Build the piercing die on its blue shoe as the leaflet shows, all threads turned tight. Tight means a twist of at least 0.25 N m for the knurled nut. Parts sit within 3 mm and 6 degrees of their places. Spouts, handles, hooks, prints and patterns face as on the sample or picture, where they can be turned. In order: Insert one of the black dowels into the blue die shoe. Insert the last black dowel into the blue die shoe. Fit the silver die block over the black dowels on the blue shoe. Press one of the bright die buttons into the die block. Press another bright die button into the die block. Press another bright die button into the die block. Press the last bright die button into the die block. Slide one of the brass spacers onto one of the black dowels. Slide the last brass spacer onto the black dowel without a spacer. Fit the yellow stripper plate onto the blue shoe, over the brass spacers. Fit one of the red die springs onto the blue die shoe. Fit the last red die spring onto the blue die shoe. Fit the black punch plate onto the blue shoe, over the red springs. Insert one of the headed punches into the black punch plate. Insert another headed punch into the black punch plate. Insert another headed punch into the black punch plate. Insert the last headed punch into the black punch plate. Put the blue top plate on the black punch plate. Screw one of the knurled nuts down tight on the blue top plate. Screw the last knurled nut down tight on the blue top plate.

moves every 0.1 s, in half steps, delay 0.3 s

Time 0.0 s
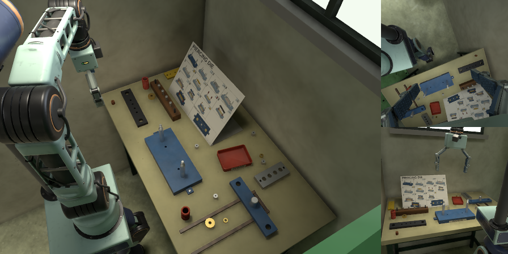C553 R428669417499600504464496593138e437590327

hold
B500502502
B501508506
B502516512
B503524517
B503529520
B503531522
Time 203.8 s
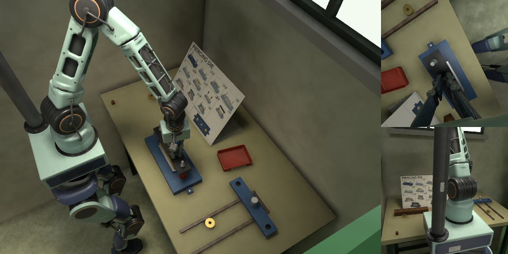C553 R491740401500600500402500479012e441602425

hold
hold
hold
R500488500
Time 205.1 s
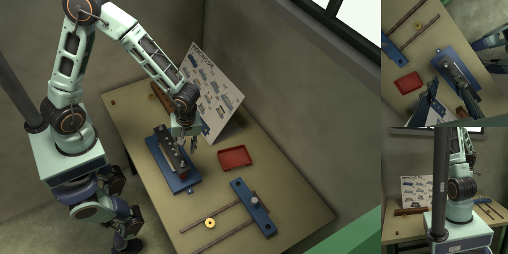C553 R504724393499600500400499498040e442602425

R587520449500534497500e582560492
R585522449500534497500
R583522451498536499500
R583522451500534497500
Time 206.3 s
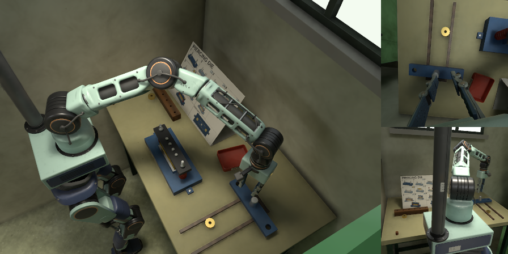C553 R559739361498600500428499569040e487649406

R508518496
R503512500
hold
R500504500
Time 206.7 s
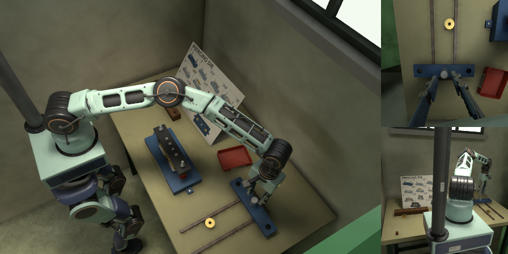C553 R564744358499600500433499574040e490656401

hold
hold
R502512501
R502524501
R500536500
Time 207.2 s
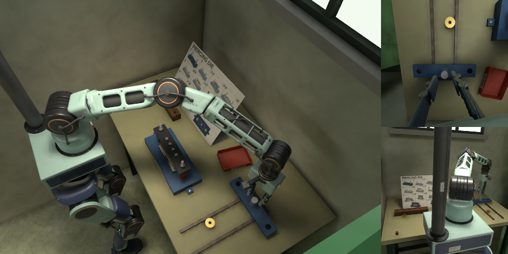C553 R564745358500600500432500574040e490656401

R500540500
R500538500
R500530500
R501520498
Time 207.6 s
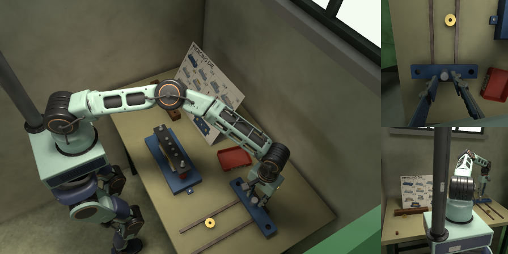C553 R564751359500600500432500574040e491659401

R500514500
R500510500
hold
hold
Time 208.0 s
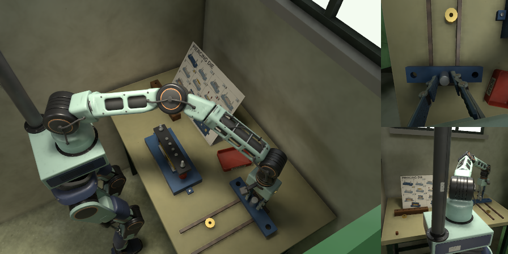C553 R564757359500600500432500574040e491662400

R500500500500502500460
hold
R500500500500500500500
hold
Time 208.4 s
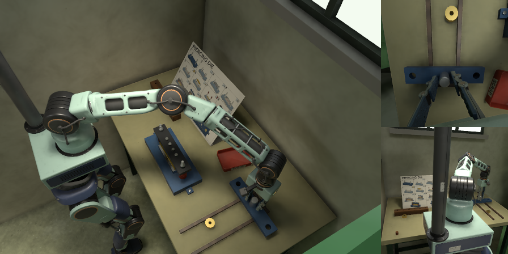C553 R564758359500600500433500574040e491662400

hold
hold
hold
hold
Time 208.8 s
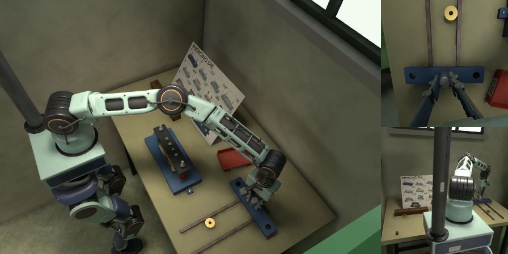C553 R564758359500600500433500574026e491662400

R498488499
R496474502
R488452514e493468524
R480428528
R465406546
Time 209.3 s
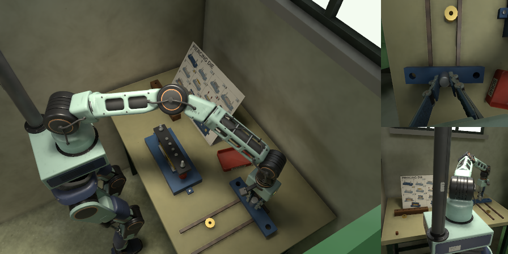C553 R564758359499600500433499574026e491661401

R450412558
R439426565
R437440565e456432569
R433444563e451436566
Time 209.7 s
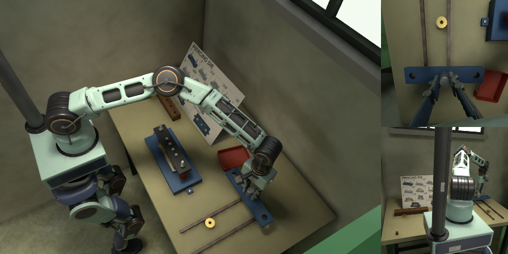C553 R556744368500600500433500574026e486646413

R429448563
R426450560
R424450556
R422450555
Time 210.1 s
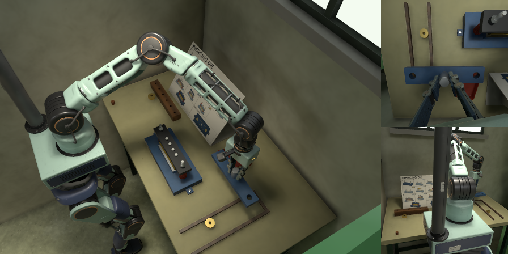C553 R542735382500600500433500574026e474631428

R419452553e429448535
R418454550e425450530
R418454547e419448518
R417454542
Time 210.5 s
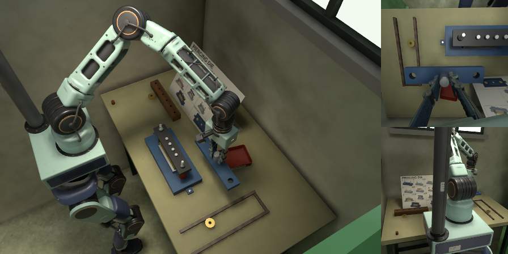C553 R525727394500600500433500574026e458618437

R414456539
R410460537
R413466534e410460488
R424474527e423472487
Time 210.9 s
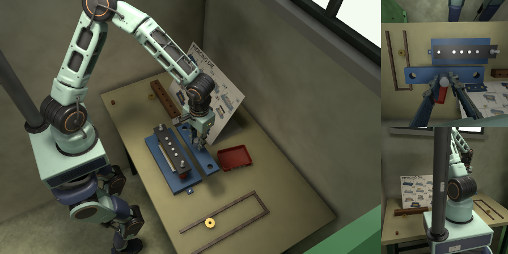C553 R506720403501600500433501574026e438606440

R438484522e440480485
R462496512e466490489
R479502505e491498496
R494502501e503504500
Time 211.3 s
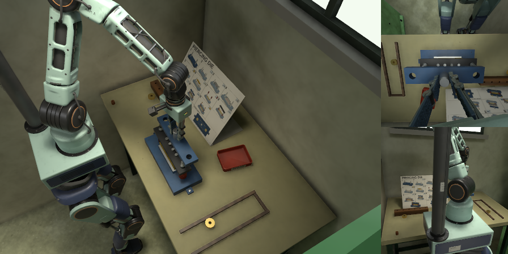C553 R489717410500600500433500574026e420599437

R499500502e504504501
R500494500e503504500
R500490500e501502498
Re501500498
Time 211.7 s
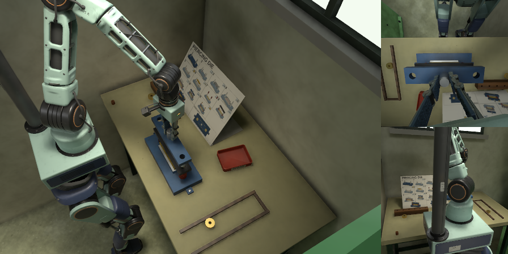C553 R486720411500600500433499574026e420599437

R500488500
hold
hold
R500498500
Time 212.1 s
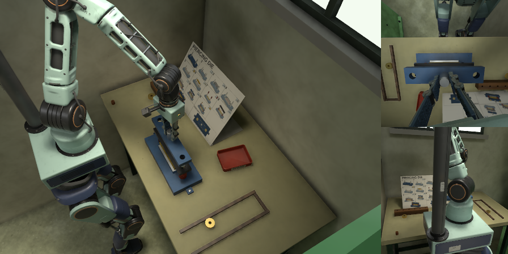C553 R486721411500600500433500574026e420599437

R500508500
R500520497
R498526499500502500500
R498526499
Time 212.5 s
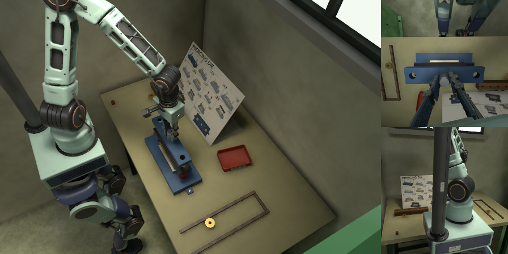C553 R486723411500600500433500574026e421599438

R500518500
R500510500
R498504499
R498498499
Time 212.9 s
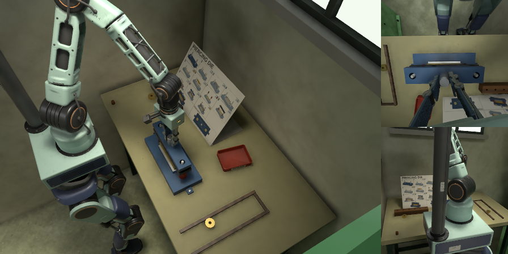C553 R486731411500600500433500575026e427602439

hold
R500492500
hold
hold
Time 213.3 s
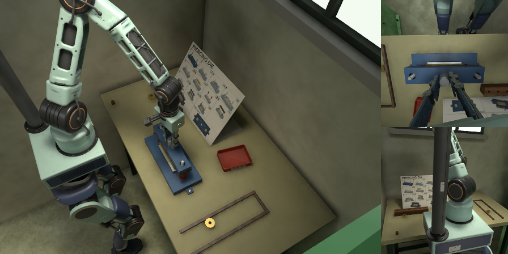C553 R486733410500600500433500575026e429602440

R498504499500500500510
hold
hold
hold
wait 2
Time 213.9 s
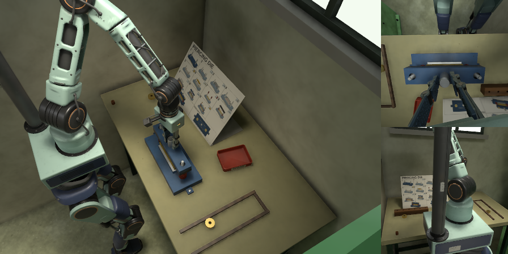C553 R486734410500600500434500575036e430603440

hold
R500486500500500500513
R500470500
R500452500e463486491
R498438503e452482488
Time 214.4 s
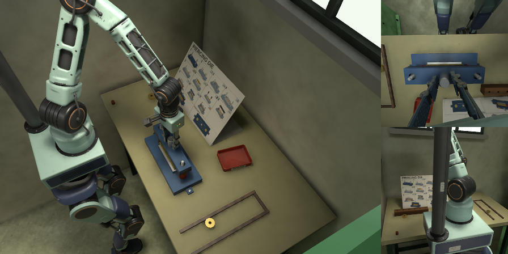C553 R486733410500600500433500575038e429602439

R493426520e435480488
R487428540500504500500e429486496
R480462567499506502500
R474502589499506502500
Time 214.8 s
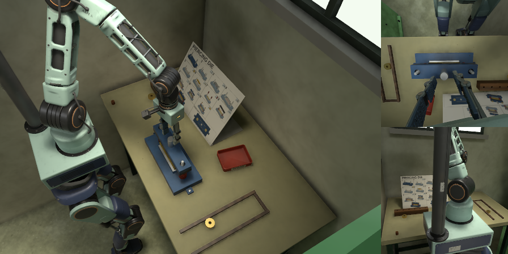C553 R485719412500600500433500575049e418598436

R474530596500508500500
R472540595500508500500e475522546
R472542592502506501500e480526549
R473542594502506501500
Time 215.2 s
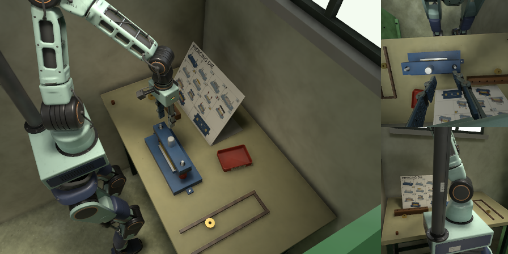C553 R480717429500600500437501578049e407600442

R474540592502508501500
R473540591503508500500
R472540592503506500500e474532543
R472540592503506500500
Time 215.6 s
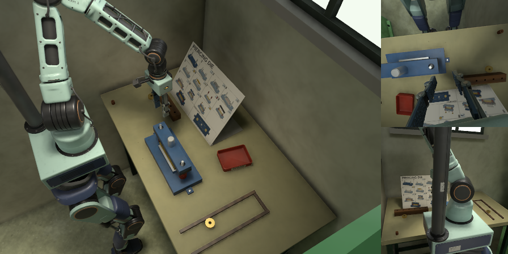C553 R474727450500600499442501581049e402606453

R473542594500508500500
R473542591500508500500
R472542592503506500500e480544539
R474540589503506500500e479544537
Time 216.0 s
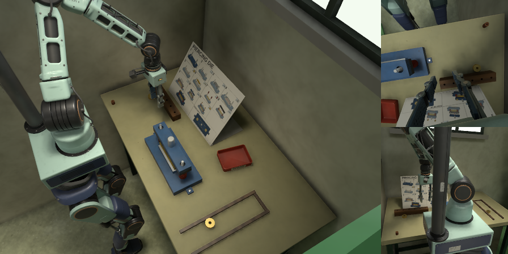C553 R468736470500600499447501585049e397614463

R474542589503508500500e483548537
R475546588502508501500e486548537
R479546571e493544531
R487544550503504500500e498536523
